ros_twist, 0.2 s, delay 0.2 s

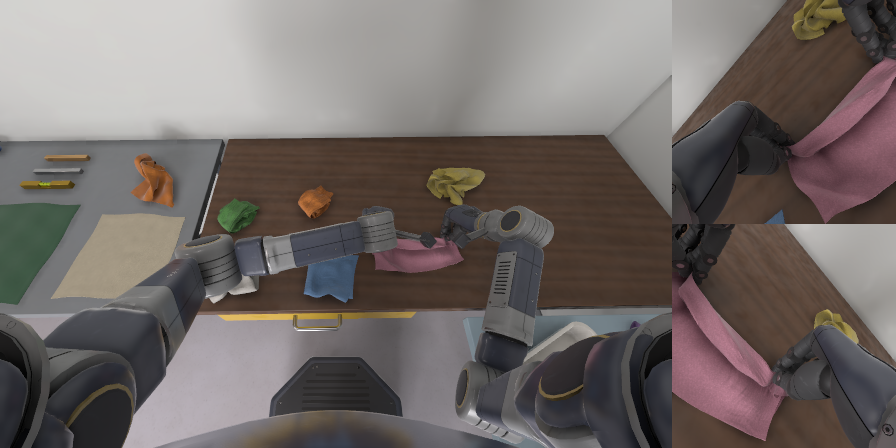R 473 -303 827, -1 0 -100, 95 30 -1, 0, tips 17 45 124, 23 54 127, 6 50 126, -13 47 122, -27 49 110. L 470 -120 828, 0 0 -100, -97 24 0, 0, tips 13 -48 122, 23 -55 127, 3 -49 125, -13 -47 122, -28 -49 109. Base. Head 0 57. Camera 103 -1 1470, 54 0 -84, 0 -100 0

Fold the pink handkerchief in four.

right_twist: {linear: {x: 0.008, y: -0.002, z: 0.002}, angular: {x: 0.00, y: -0.06, z: 0.00}}
right_gripper: {position: 0.029}
right_thumb: {thumb_x: -0.006, thumb_y: -0.114, thumb_z: 0.023}
right_index: {index_x: 0.003, index_y: 0.084, index_z: 0.012}
right_middle: {middle_x: 0.001, middle_y: 0.064, middle_z: 0.009}
right_ring: {ring_x: 0.002, ring_y: 0.043, ring_z: -0.001}
right_little: {little_x: 0.000, little_y: 0.031, little_z: -0.002}
left_twist: {linear: {x: 0.012, y: 0.001, z: 0.002}, angular: {x: 0.00, y: -0.03, z: -0.02}}
left_gripper: {position: 0.029}
left_thumb: {thumb_x: -0.004, thumb_y: 0.114, thumb_z: 0.021}
left_index: {index_x: 0.002, index_y: -0.077, index_z: 0.004}
left_middle: {middle_x: 0.000, middle_y: -0.064, middle_z: 0.007}
left_ring: {ring_x: 0.005, ring_y: -0.029, ring_z: -0.003}
left_little: {little_x: 0.004, little_y: -0.042, little_z: -0.002}
cmd_vel: {linear: {x: 0.000, y: 0.000}, angular: {z: 0.00}}
head: {pan: 0.00, tilt: 0.00}
